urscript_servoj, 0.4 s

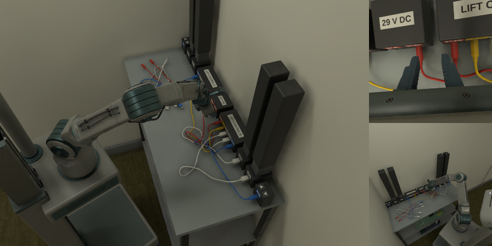R joints 50 48 52 106 -70 28 64, 651 -103 77, 46 2 -89, -32 -93 -19, 33. Torso joints 544. Base. Camera -1 -788 1168, 37 50 -78, 81 -59 0
servoj([0.8681, 0.8329, 0.9056, 1.8428, -1.2216, 0.4883, 1.1185])
rq_move(179)
set_torso([0.544])
set_base([0.000, 0.000, 0.0000])

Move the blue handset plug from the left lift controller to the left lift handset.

servoj([0.6790, 0.8877, 0.8889, 1.7940, -1.2633, 0.3634, 1.3657])
